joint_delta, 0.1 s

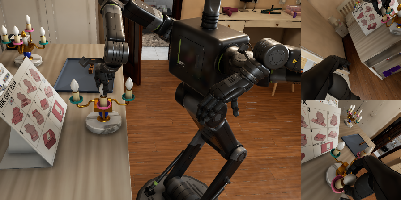R joints 122 2 -120 87 117 -106 165, 418 -72 1106, -1 -4 -100, -11 -99 4, 25, tips 15 26 124, 24 65 125, 6 66 125, -10 43 55, -22 42 51. L joints 69 120 -38 140 117 -64 9, 236 341 1183, 0 0 -100, -94 34 -1, 96, tips 15 12 123, 21 -106 124, 4 -106 125, -13 -107 122, -28 -104 102. Torso joints 356. Base. Camera 800 811 1652, -48 -70 -52, -84 54 5

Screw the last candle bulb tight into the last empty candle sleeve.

R502505502513486505482486t501502499i499500500m500499499r500500500l500500500 B500500500
